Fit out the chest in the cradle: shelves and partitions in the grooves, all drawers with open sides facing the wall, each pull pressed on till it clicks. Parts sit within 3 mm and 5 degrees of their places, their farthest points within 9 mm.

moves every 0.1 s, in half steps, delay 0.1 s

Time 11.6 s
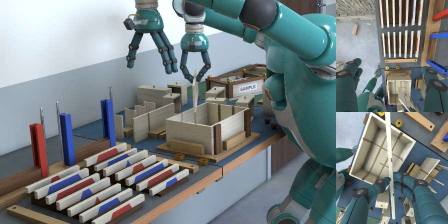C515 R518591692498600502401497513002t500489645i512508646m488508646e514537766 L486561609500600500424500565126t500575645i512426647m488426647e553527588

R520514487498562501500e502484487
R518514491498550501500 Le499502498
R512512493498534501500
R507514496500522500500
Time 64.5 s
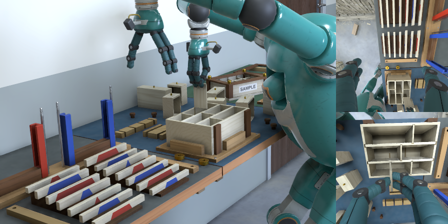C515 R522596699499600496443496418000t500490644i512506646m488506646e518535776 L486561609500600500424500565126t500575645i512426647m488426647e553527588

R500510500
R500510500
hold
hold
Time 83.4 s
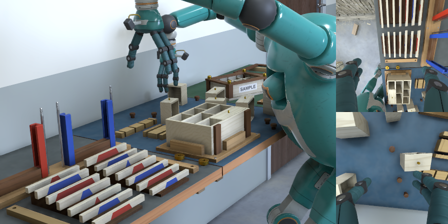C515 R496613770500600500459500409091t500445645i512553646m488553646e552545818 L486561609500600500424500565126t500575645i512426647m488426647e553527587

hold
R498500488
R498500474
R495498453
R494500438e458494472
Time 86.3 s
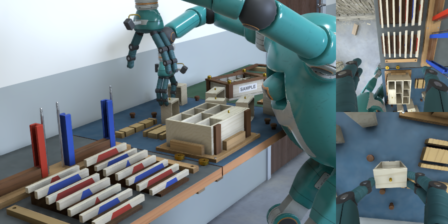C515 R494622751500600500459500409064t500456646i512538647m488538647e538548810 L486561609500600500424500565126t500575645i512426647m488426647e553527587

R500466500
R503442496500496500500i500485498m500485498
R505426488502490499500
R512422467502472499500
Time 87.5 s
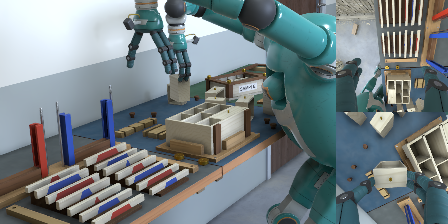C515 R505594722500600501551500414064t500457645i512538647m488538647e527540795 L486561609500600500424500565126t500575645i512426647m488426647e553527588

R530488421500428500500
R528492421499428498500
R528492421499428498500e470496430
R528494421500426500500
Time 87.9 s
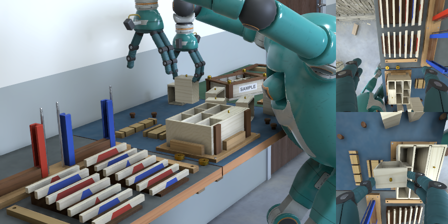C515 R511592705500600500588500452064t500457645i512538647m488538647e519538781 L486561609500600500424500565126t500575645i512426647m488426647e553527588

R530494421498426501500
R530496421498426501500
R528498421500428500500e482506419
R528500420500428500500e488500418
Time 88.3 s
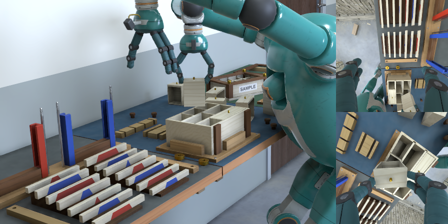C515 R518591687500600500600500505064t500457645i512538647m488538647e513539764 L486561609500600500424500565126t500575645i512426647m488426647e553527588

R528502421499426498500
R528502421499426498500
R528508424500430500500
R525508432498438501500
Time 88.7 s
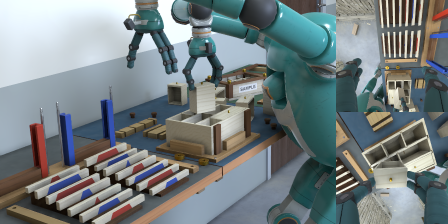C515 R524591671501600501583499556064t500457645i512538647m488538647e511540746 L486561609500600500424500565126t500575645i512426647m488426647e553527587

R521510446498448501500
R514510463498464501500e504506461
R508508477500480500500e504500478
R502506492500492500500
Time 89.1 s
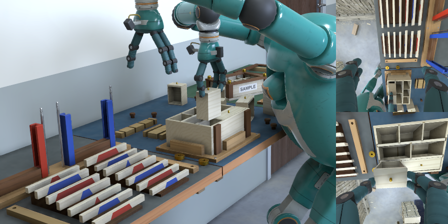C515 R528593660500600500560500580064t500457645i512538647m488538647e512543733 L486561609500600500424500565126t500575645i512426647m488426647e553527588

hold
R500500500
hold
hold
R500502500
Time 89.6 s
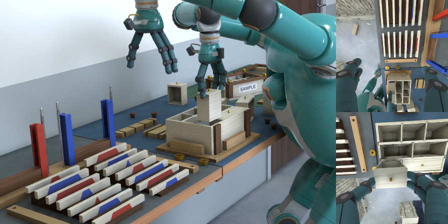C515 R528594659500600500558500581064t500457645i512538647m488538647e512543732 L486561609500600500424500565126t500575645i512426647m488426647e553527588

R501508502499500498500
R503510501501498497500
R500510500
R500508500
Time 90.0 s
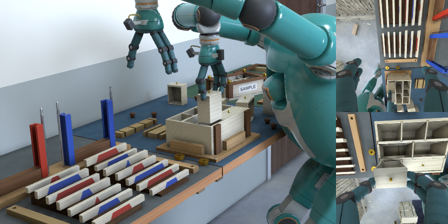C515 R528595659501600500557499582064t500457645i512538647m488538647e512544732 L486561609500600500424500565126t500575645i512426647m488426647e553527588

R500508500
R500510500
R500512500
R500512500
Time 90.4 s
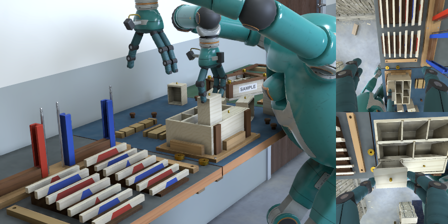C515 R528597660501600500557499582064t500457645i512538647m488538647e512545732 L486561609500600500424500565126t500575645i512426647m488426647e553527588

R500508500
hold
hold
R500516500
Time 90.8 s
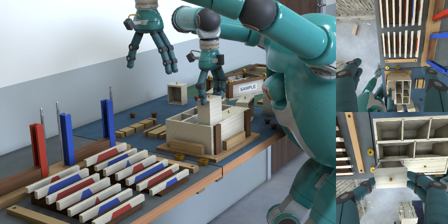C515 R528599660501600500557499582064t500457645i512538647m488538647e512546732 L486561609500600500424500565126t500575645i512426647m488426647e553527588

R500534500
R499548498
R499552498
R499550498e497518499
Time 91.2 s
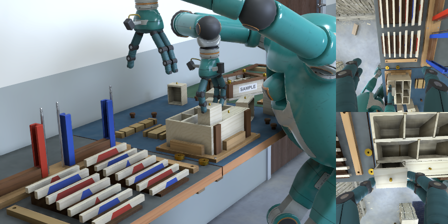C515 R529606659501600501557499582064t500457645i512538647m488538647e511550732 L486561609500600500424500565126t500575645i512426647m488426647e553527588

R499540498e498512501
R499526498e498512501
R500516500
hold
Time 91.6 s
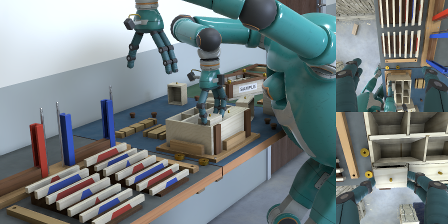C515 R529614659501600501557499582064t500457645i512538647m488538647e510553732 L486561609500600500424500565126t500575645i512426647m488426647e553527587

hold
hold
R499502498t500509499i500492499m500492499
Rt500501500i500500501m500500501
Rt500498500i500501500m500501500
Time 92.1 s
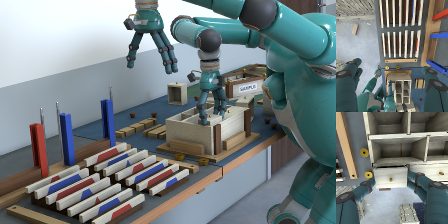C515 R529614659501600501557499582065t500457645i512539647m488539647e510554732 L486561609500600500424500565126t500575645i512426647m488426647e553527587

R500498500t500497500i500502500m500502500
R498488501500502500500t500496500i500503500m500503500
R499480507t500493500i500509500m500509500
R495480530500508500500t500491500i500512500m500513500
R491484555501514502500
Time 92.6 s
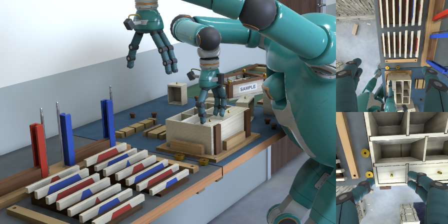C515 R528612660501600500558499581075t500452645i512544647m488544647e510553732 L486561609500600500424500565126t500575645i512426647m488426647e553527587

R487490582499522503500t500497500m500505499
R485494601499528503500
R484496610500530500500e504490614
R482496611502530499500e513490613
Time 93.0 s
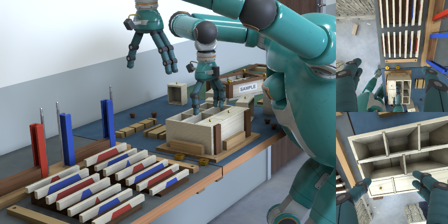C515 R526610676500600500570500572090t500446645i512553647m488553647e509552749 L486561609500600500424500565126t500575645i512426647m488426647e553527587

R482496611502530499500e522490615
R484498610500528500500
R484500610500528500500
R483500609502530499500
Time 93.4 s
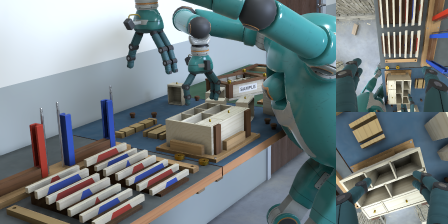C515 R522609700500600499584500555090t500446645i512553647m488553646e513550774 L486561609500600500424500565126t500575645i512426647m488426647e553527587

R483498609502530499500
R483500609502530499500
R482500611500530500500e582488595
R482500611500530500500e591484590
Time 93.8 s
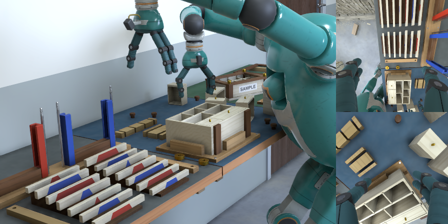C515 R518609723500600500594500535090t500446645i512553647m488553646e526549798 L486561609500600500424500565126t500575645i512426647m488426647e553527587

R483500609500530500500e592484576
R483502609502530499500e589486561
R483502609502530499500
R483502609500528500500
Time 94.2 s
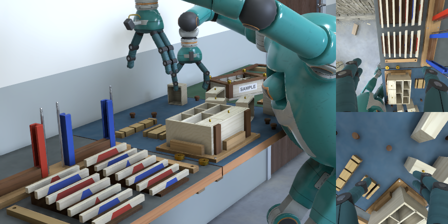C515 R514609747500600500599500513090t500446645i512553647m488553646e546546815 L486561609500600500424500565126t500575645i512426647m488426647e553527587

R483502609500528500500
R481502610500530500500
R481502610501530502500
R483504609501530502500
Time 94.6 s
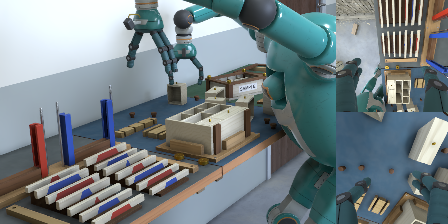C515 R511609770500600499600499491090t500446645i512553647m488553646e564543823 L486561609500600500424500565126t500575645i512426647m488426647e553527587

R483504609502530499500
R483506609500530500500
R483506609500530500500e528500506
R484506606500528500500
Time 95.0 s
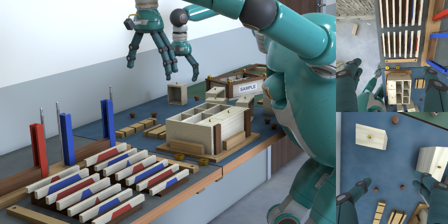C515 R507610794500600499595500469090t500446645i512553647m488553646e574540824 L486561609500600500424500565126t500575645i512426647m488426647e553527587

R483508593501524502500
R488512576503522501500
R490510550502514499500
R495508530502508499500
